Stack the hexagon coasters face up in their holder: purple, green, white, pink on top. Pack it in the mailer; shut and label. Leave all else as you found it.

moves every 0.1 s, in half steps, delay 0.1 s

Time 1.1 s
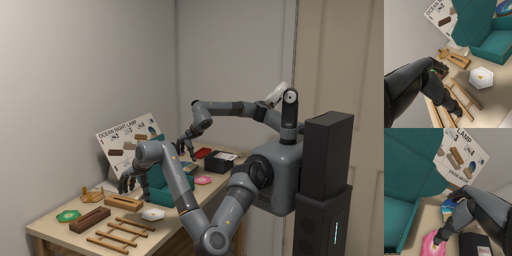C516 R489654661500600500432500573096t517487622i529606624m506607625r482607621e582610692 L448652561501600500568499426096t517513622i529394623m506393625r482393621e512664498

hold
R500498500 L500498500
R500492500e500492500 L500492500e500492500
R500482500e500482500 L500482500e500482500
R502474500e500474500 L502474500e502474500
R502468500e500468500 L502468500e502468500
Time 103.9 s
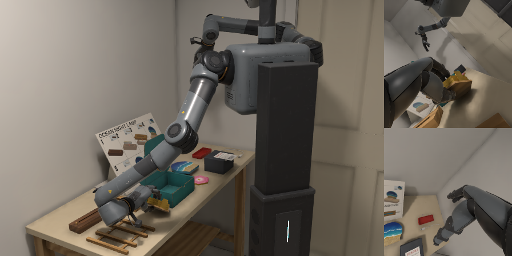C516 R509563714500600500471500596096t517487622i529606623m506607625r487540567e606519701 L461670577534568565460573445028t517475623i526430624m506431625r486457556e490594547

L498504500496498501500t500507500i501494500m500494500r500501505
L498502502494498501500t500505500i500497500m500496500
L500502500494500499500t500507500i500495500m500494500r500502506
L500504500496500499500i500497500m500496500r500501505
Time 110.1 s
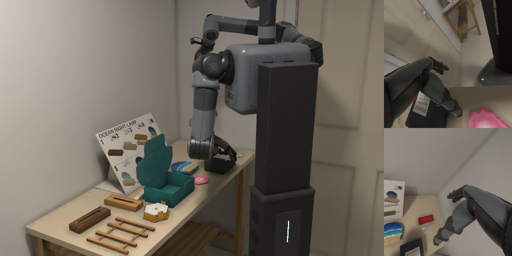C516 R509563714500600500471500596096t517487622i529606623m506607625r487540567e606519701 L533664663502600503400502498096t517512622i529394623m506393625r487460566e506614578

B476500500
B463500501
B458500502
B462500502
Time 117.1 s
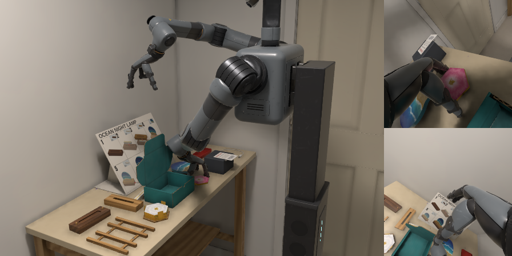C516 R450563618500600500413500549096t517487622i529606623m506607625r487540567e529519676 L503684661499600504422502437096t517513622i529394624m506393624r487460566e502600568

Lt500487503i500505501m500508501r500500497
Lt500479504i499510502m500513501
Lr500500497
Lt501483503i500508502m500510501r500500497
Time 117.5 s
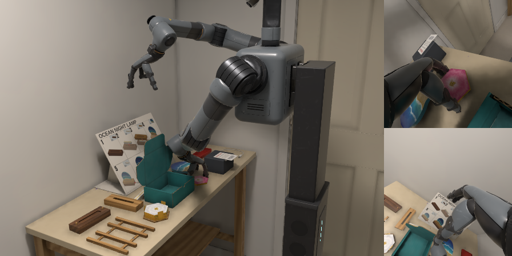C516 R450563618499600500413499549096t517487622i529606623m506607625r487540567e529519676 L503684661499600504422502437087t516504624i528401625m506400624r487460564e502600568

Lt502484502i499509502
Li499510502m500504501r500500497
L500506498m500504500r500500497
L500498498
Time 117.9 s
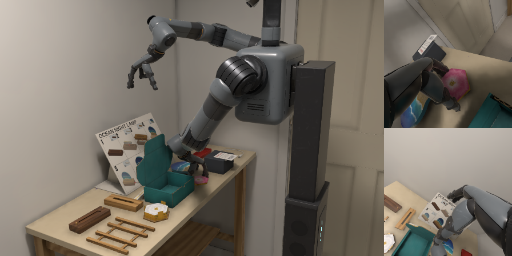C516 R450563618499600500413499549096t517487622i529606623m506607625r487540567e529519676 L503684661499600504422502437084t516503624i528400625m506403625r487460560e502600568

L500486498r500499498
L500468498
L502454498500498500500
L510438499500492500500i499511501r500499499
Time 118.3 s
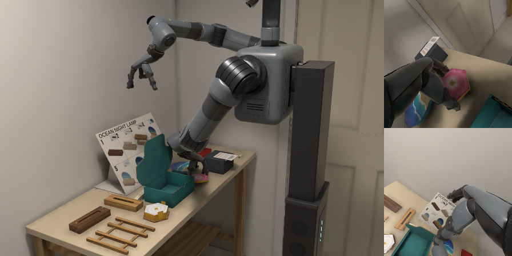C516 R450563618500600500413500549096t517487622i529606623m506607625r487540567e529519676 L503679661499600504423502437083t516502625i528400625m506404625r487459558e501601566

L516428498500484500500
L523428493500476500500
L524428485500468500500e497516444
L514428468500464500500e496516434
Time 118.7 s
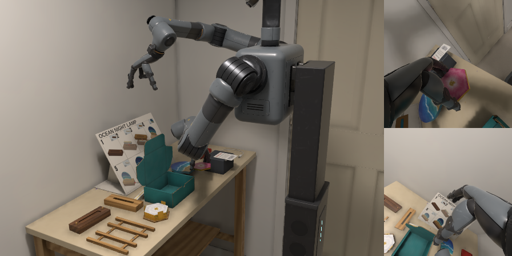C516 R450563618500600500413500549096t517487622i529606623m506607625r487540567e529519676 L507664660498600504432502426083t516502625i528400624m506404625r487458557e500603557

L498428450500464500500
L478438434500468500500
L462448424500472500500
L456458419500474498500
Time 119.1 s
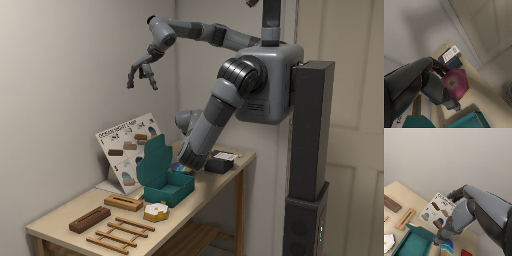C516 R450563618500600500413500549096t517487622i529606623m506607625r487540567e529519676 L505649648497600504453502412083t516502625i528400624m506404625r487458557e500607541

L449466416498476498500
L445474416498478500500
L443478414498480500500
L441486413498480500500e517486423
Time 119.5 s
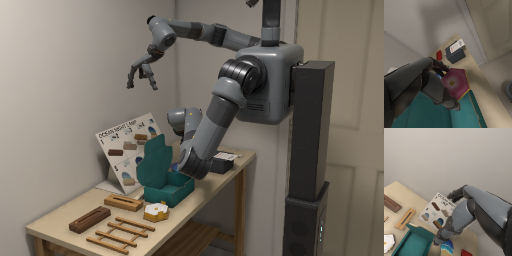C516 R450563618500600500413500549096t517487622i529606623m506607625r487540567e529519676 L494641630497600503470502405083t516502625i528400624m506404625r487458557e501606522

L441492413498480500500
L441498415500480500500
L439504415500480500500
L441514417498478500500
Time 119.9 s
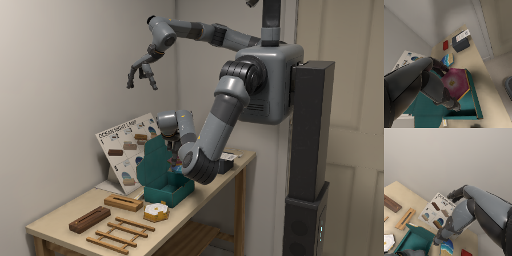C516 R450563618500600500413500549096t517487622i529606623m506607625r487540567e529519676 L481640611497600503485503401083t516502625i528400624m506404625r487458557e505602505

L441524419498476500500
L446534422500476500500
L450548426500476500500
L455562433500472500500e544500478
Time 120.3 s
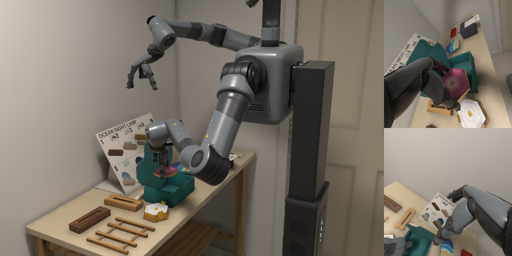C516 R450563618500600500413500549096t517487622i529606623m506607625r487540567e529519676 L468646593497600502504502400083t516502625i528400624m506404625r487458557e511597492

L462572442498472500500e545510492
L472578453498480500500
L479576464500490502500
L487562475500494502500
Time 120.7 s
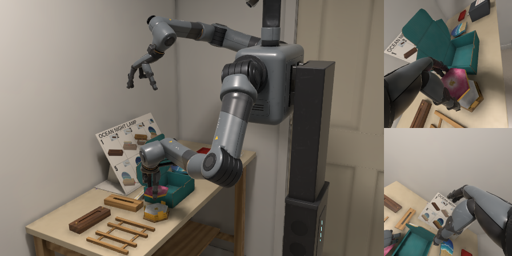C516 R450563618499600500413500549096t517487622i529606623m506607625r487540567e529519676 L461662581497600501521502402083t516502625i528400624m506404625r487458557e519597489

L492538485
L497518492
L500504498500500500500
hold
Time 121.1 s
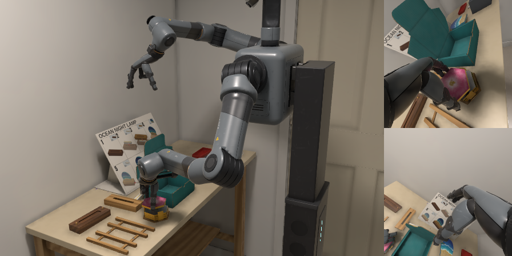C516 R450563618500600500413500549096t517487622i529606623m506607625r487540567e529519676 L459669578496600501522502403083t516502625i528400624m506404625r487458557e520598489

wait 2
L500500502502500502500t502487501i499512502r500499499
L502502504508500503500
L504504503513500504500
L507504505515500508500
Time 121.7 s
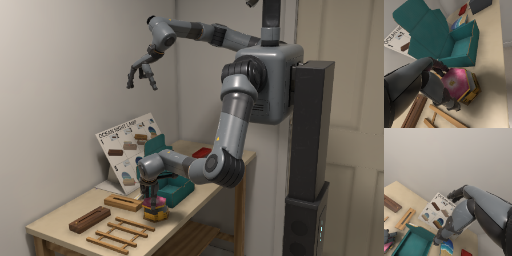C516 R450563618500600500413500549096t517487622i529606623m506607625r487540567e529519676 L459670578495600504522505403083t516503624i528401625m506404625r486457556e521598489

L507504505515502508500
L505504505515502506500
L502506504511500505500
L502508502
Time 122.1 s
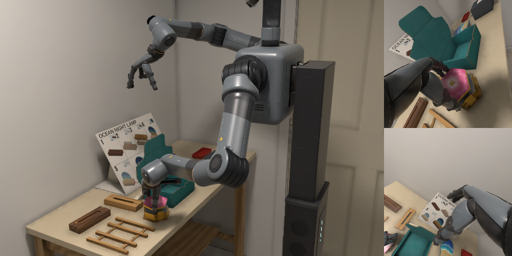C516 R450563618500600500413500549096t517487622i529606623m506607625r487540567e529519676 L460670580490598515521517404083t516503624i528401625m506404625r486457556e524597487

L502508500
L502508498
L502508498498500498500
L502506498496500499500
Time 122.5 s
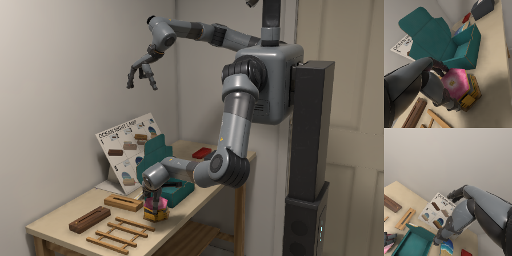C516 R450563618500600500413500549096t517487622i529606623m506607625r487540567e529519676 L461672580489598517521519404083t516503624i528401625m506404625r486457556e524597487

L500508498492500497500
L500510500489500493500
L499508504487500494500
L497506504485500494500
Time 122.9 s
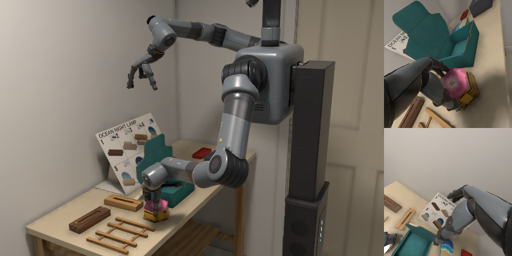C516 R450563618500600500413500549096t517487622i529606623m506607625r487540567e529519676 L461674579492599511522513403083t516503624i528401625m506404625r486457556e523598489

L499506504485500494500
L499504504490500497500
L500504502496500499500
hold
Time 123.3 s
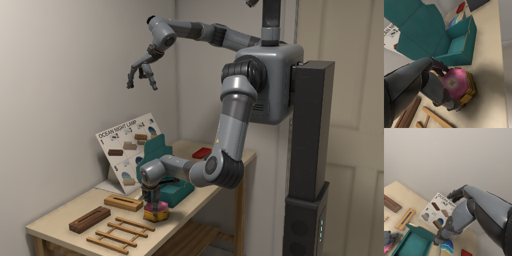C516 R450563618500600500413500549096t517487622i529606623m506607625r487540567e529519676 L461676580496600501522502402083t517503624i528401625m506404625r486457556e521600492

hold
hold
R501514506502490504500t500503501i500499500m500499500r500500499 L500498500t500493501i500506501m500501500
R502530514505478509500t500508502i500496501m500496500r500500498 Lt499500500i500501500m500501500
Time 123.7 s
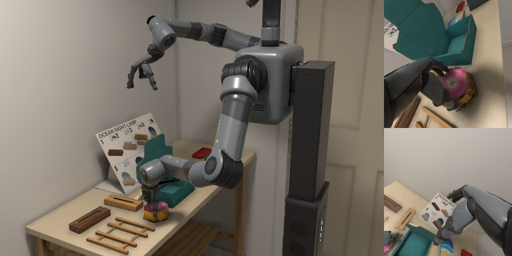C516 R450563618500600500413500549096t517487622i529606623m506607625r487540567e529519676 L461676580496600501522502402083t517503624i528401625m506404625r486457556e521600493

R503550524508464515500t500501500i500497501m500499500r500499500 L500496500t500501500i500499500m500499500
R505562528508452519500t500511503i499491502m500492501r500500499 Lt501501500i500498500m500498500
R510568529511446521500t500501500i500497500m500496500r500500501 L500496502t501501500m500497500
R514566529511444523500t500503500i500498500m500499500 L500494502t500503500i500497500m500495500r500500501
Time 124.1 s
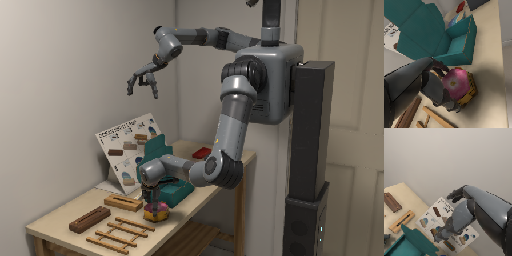C516 R450573622489599504404488524093t517493623i529601625m506603625r487540566e535524685 L460676580496600501522502402087t516505624i529399624m506403625r486457556e521600492

R519558524511442523500t500499499m500501499 L500486500t500507499i501495499m500490500r500502504
R527552521511442525500t500506502i500497501m500496500r500500499 L502476498500498500500m500492500r500501505
R535544518511442525500t500498500i500498500m500498500r500500499 L502462498498492500500t501504499r500501505
R540538515511442523500t500501499i500497500m500495500r500500501 L502456500498484498500r500501505
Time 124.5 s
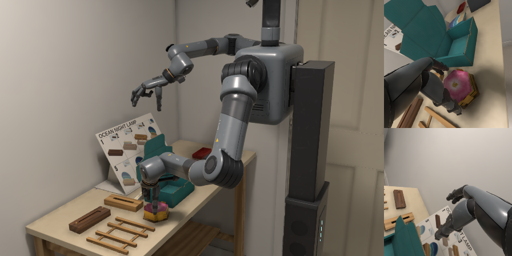C516 R453586628469595505406471480086t517497625i528598625m506600624r487540567e549532697 L460673580496600501522502403096t517510623i529394624m506394625r487458559e521600491

R540532515511446521500i500498499m500495500r500500501 L504470499498468498500t500501500r500501505e546522516
R540530513511448521500t500502499i500497499m500495500e539450507 L502488500498456498500r500501504e567536534
R536528518508452519500t500503500i500496500m500495500e513410488 L502498500498452496500
R533526522508456519500t500504500i500495500m500495500e497404476 L502498498496452497500
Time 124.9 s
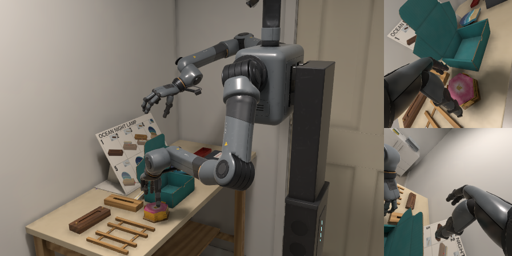C516 R462593630453588497429461442079t517498624i528594625m506594625r487540567e561528702 L461666580498600499543500410096t517513622i529394623m506393625r487459566e530604494

R532528526508456519500t500505500i499494500m500495500e493436479 L502500498496452499500
R537542534510450519500m500496500e492470487 L504498499496448499500
R538554546512444519500t500504500i500495500m500495500e489498495 L506498499496444497500
R536566558513442521500t500504500m500496500e482520500 L504498501496440497500e546516565
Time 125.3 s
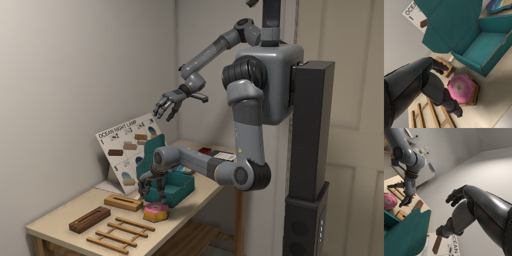C516 R469600635443581484461457419068t517503624i527588625m506588625r487540567e561515698 L461665579501600496573497432096t517513622i529394623m506393625r487460566e544610506

R531578567513444521500t500504500i500495500m500495500e472538502 L504498501494440497500e519508540
R521584568513448521500t500504500 L502498502494444499500e496506519
R515588569512452519500t500504500 L500498500496448499500e485506512
R512584565507468511500t500504500m500499500 L500498498498462498500e482504504
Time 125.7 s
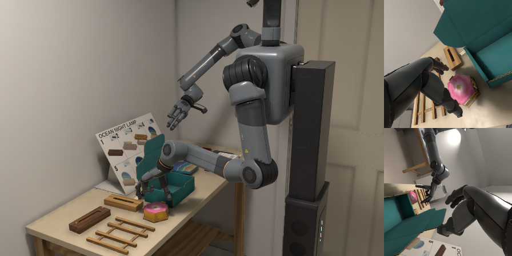C516 R476616648441573466506462408058t517508624i527582625m506583625r487540567e556523699 L463665580506600494595493470096t517513622i529394623m506393625r487460566e549612515

R510578561505484505500t500505500i500497500m500497500r500500499 L502498500498476498500e481502496
R508560547504494503500t499501500i500499500m500499500r500500499 L504498499498488500500
R506538530502498502500t499501500i500501500r500500499
R502518514m500501500r500500501
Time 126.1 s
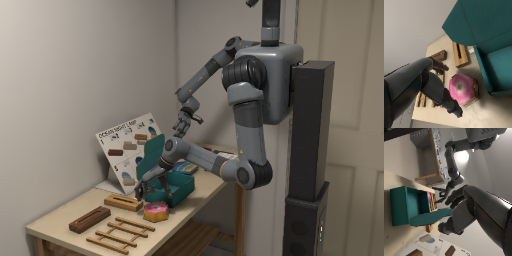C516 R479632661443571459524467409052t517512624i527580625m506580625r487540566e551537698 L463664579508600494599492491096t517513622i529394623m506393625r487460566e546613516

Ri500501500r500500501
hold
R500500500
hold
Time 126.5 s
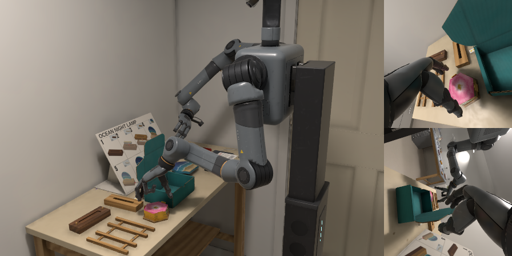C516 R479634662443571460524467409053t516512624i527582625m506581625r487540567e551539698 L463664579508600494599492491096t517513622i529394623m506393625r487460566e546613516

hold
hold
hold
L500514502
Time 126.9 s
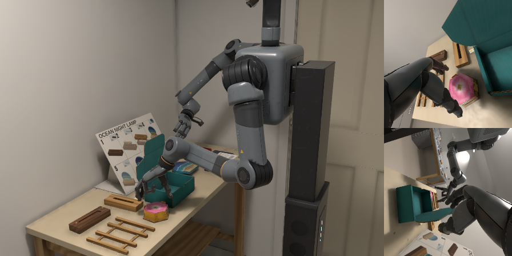C516 R479635663443571460524467409053t516512624i527582625m506581625r487540567e551539698 L463664579508600494599492491096t517513622i529394623m506393625r487460566e546613516

L499530504
L499540504500498500500
L501542504
L500540502
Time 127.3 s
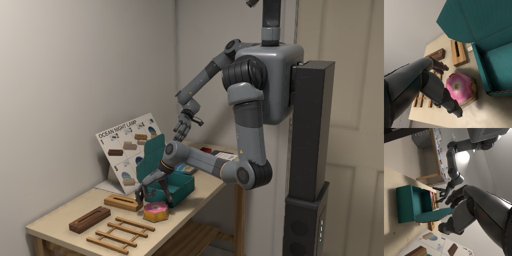C516 R479634663443571460524467408053t516512624i527582625m506581625r487540567e551539698 L463670580508599494599492491096t517512622i529394623m506393625r487460566e546613517

L500536500
L500530500
L500524500
L500514500
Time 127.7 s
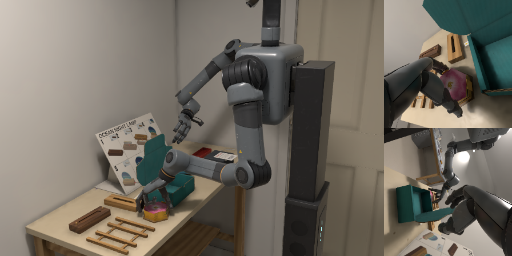C516 R479634663443571460524467408053t516512624i527582625m506581625r487540567e551539698 L463678580508599494599492492096t517512622i529394623m506393625r487460566e545613518

hold
hold
hold
Lt500495501m500505500
Lt500489502m500511500
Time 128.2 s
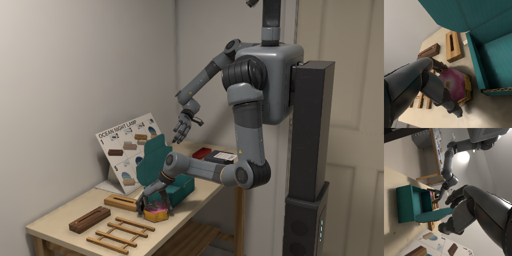C516 R479634663443571460524467408053t516512624i527582625m506581625r487540567e551539698 L463680580508600494599492492096t517512622i529393623m506393625r487460566e545614518

Lt500490501m500512500
Lt500498500m500512500
Lt500497501i500504501m500499500
Lt500485502i499509503m500502500r500500498
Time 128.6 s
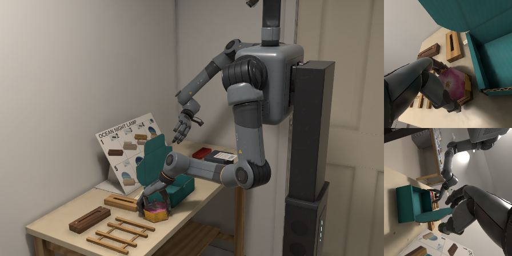C516 R479635663443571460524467408053t516512624i527582625m506581625r487540567e551539698 L463680580508600494599492492090t517506623i529393623m506405625r487460566e545614518

Lt501471502i499513503m500507500r500500497
Lt501468501i499514504m500512500r500500497
Lm500513500r500500497
Lt502469499i499515504m500516499r500500497
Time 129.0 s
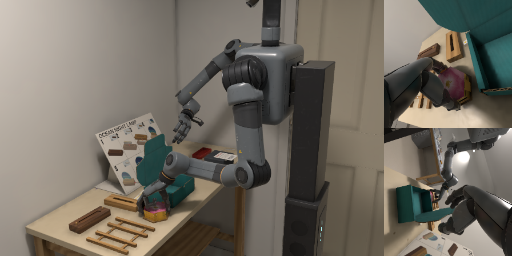C516 R479634663443571460524467408053t516512624i527582625m506581625r487540567e551539698 L463679580508599494599492492085t516502624i529396624m506404625r487460563e545614518

Li499517504m500515499r500500497
Lt503468499i499517504r500500497
L502502498
Li499514503m500512499r500499498
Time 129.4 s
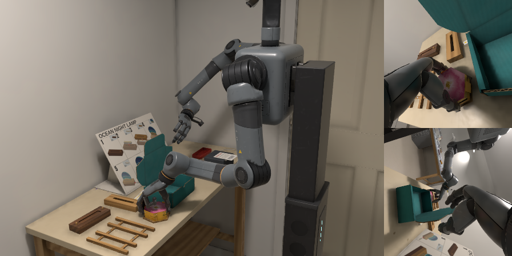C516 R479635663443571460524467408053t516512624i527582625m506581625r487540567e551539698 L463679580508600494599492492086t516504623i529397625m506406625r487460559e545614518

L502500500
L500496500
L500490500r500499498
L500486500
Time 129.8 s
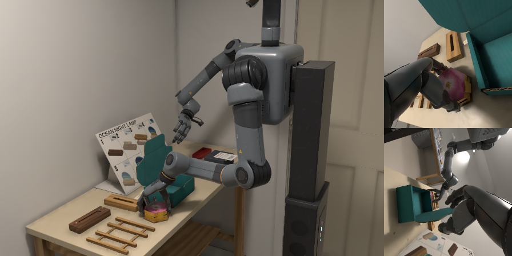C516 R479635663443571460524467408053t516512624i527582625m506581625r487540567e551539698 L463679580508599494599492492086t516504623i529397624m506406625r487459558e545613518

L500486500
hold
L500494500
Lt504466500r500499500e493500495
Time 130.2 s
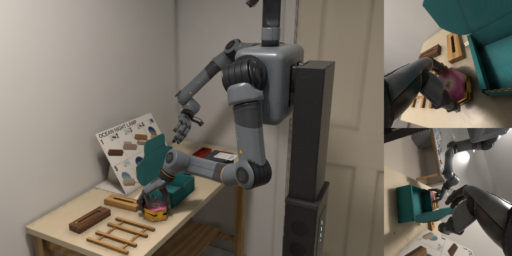C516 R479634663443571460524467408053t516512624i527582625m506581625r487540567e551539698 L463677580508599494599492492086t516504623i529397625m506406625r486458556e545613518

hold
hold
L500490500
L500482500
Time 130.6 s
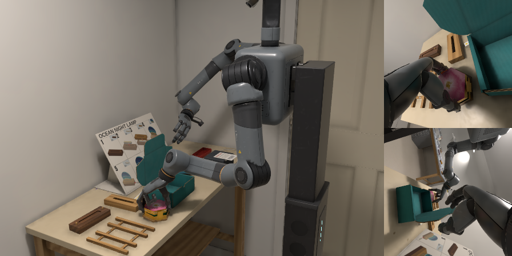C516 R479635663443571460524467408053t516512624i527582625m506581625r487540567e551539698 L463677580508599494599491492086t516504623i529397625m506406625r486457556e545613517

L500480500
L500484500t504465500i499512503
L500490498
hold
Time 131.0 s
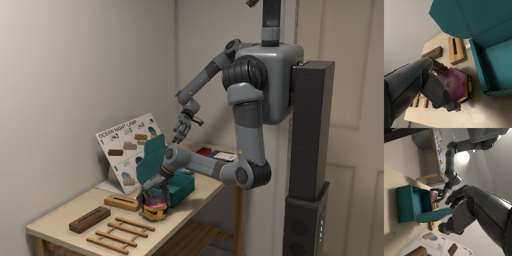C516 R479634663443571460524467408053t516512624i527582625m506581625r487540567e551539698 L463673580508599494599492492083t517503624i528400625m506406625r486457556e545613517

L500498500
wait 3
Lt502468499i500511502m499514499
L502500500
L502504500
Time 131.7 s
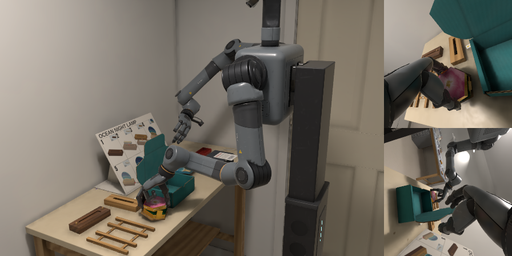C516 R479635663443571460524467408053t516512624i527582625m506581625r487540567e551539698 L463673580508599494599492492084t518502624i529398625m506405625r486457556e545613517

L500508500
L500510500
L500510500
L502510500
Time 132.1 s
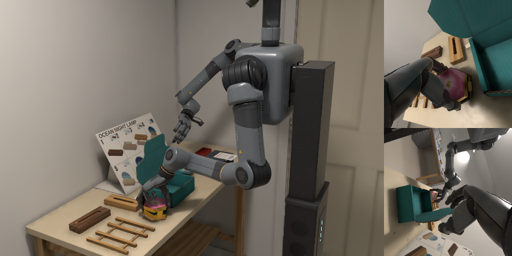C516 R479635663443571460524467408053t516512624i527582625m506581625r487540567e551539698 L463675580508599494599492492084t517503624i529398625m506406625r486457556e545613517

L500510500t502466499i500510502
L500508500
L500508500
L502510498
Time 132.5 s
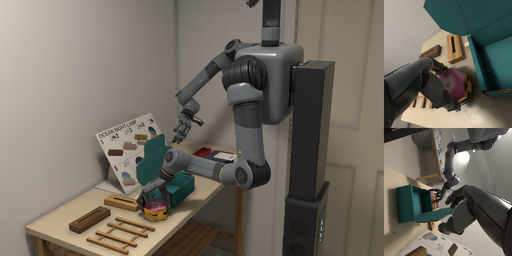C516 R479635663443571460524467408053t516512624i527582625m506581625r487540567e551539698 L463677580508599494599491492085t517503623i529398625m506406625r486457556e545613517

L502508498
hold
L500502500i500510503m499511500
hold
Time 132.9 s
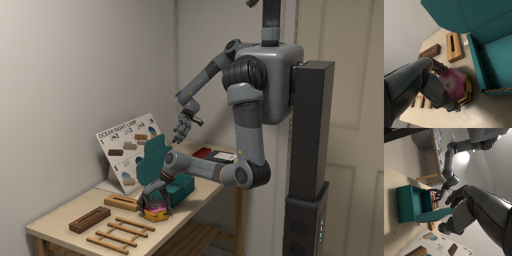C516 R479635663443571460524467408053t516512624i527582625m506581625r487540567e551539698 L463678580508599494599491492085t516504623i529398625m506407625r486457556e545613518

hold
Li500512503m499513499
hold
hold
L500504500i500512503m499514499
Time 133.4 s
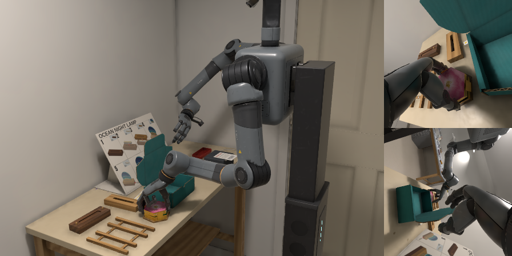C516 R479635663443571460524467408053t516512624i527582625m506581625r487540567e551539698 L463678580508599494599491492085t517502623i529397624m506405625r486457556e545614518

L500508500
hold
Li500512503m499514499
Li500512503m499514499
Li500512503m499514499
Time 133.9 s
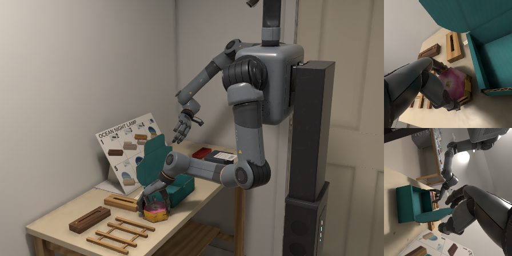C516 R479634663443571460524467408053t516512624i527582625m506581625r487540567e551539698 L463679580507600494599492492084t517502623i529397624m506405625r486457556e545614518

L500504500t502480501i500507502m499509500
Lt500497500i500501500m500502500
L502502498t500501500i500499500m500499500
L502500498t500501500m500499500
L500498500t500501500i500498499m500498500
L500496500t500501500m500498500
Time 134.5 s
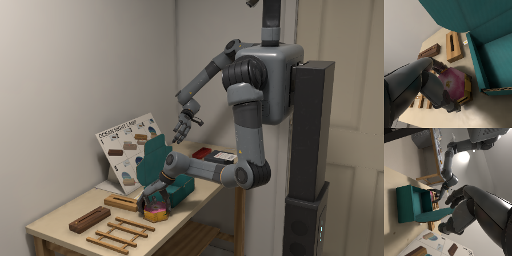C516 R479635663443571460524467408053t516512624i527582625m506581625r487540567e551539698 L463679580507600494599492492089t516505623i529395624m506403625r486457556e545614518

L500490500t500507499m500491500r500501503
L500478500t500508499i500499500m500491500r500502506
L500464500502502500500r500503507
L502452500502510500500r500501506
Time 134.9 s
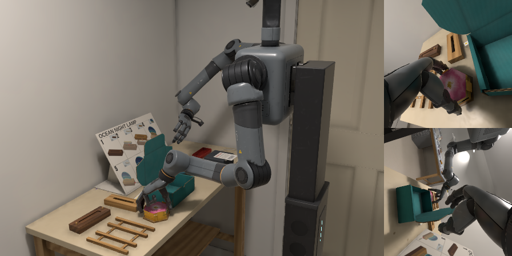C516 R479634663443571460524467408053t516512624i527582625m506581625r487540567e551539698 L463677580508600494599492492096t516511622i529393623m506395625r487458559e545613517

L502454500502522502500r500500504
L502472500505540505500r500500503e487482441
L502490500509556509500e474474423
L502496500511560509500e466468420
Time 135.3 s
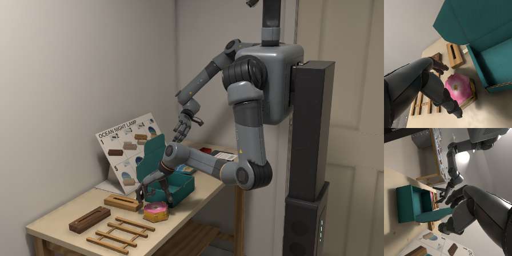C516 R479635663443571460524467409053t516512624i527582625m506581625r487540567e551539698 L463668580505600495596494474096t516513622i529393623m506393625r487459566e544611510

L502496502511560509500
L502496502509562509500
L502496502509562507500
L502496504511558507500
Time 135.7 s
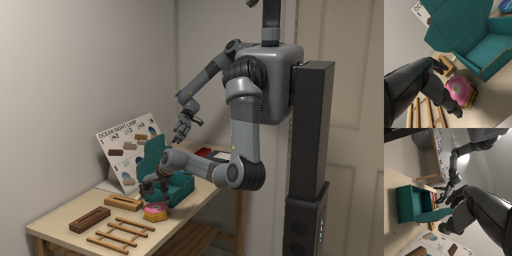C516 R479634663443571460524467408053t516512624i527582625m506581625r487540567e551539698 L464667581497600502575504434096t516513622i529393623m506393625r487460567e535603493

L502496502509548507500
L500496500506534503500
L500496500504522501500
L500498500502510502500
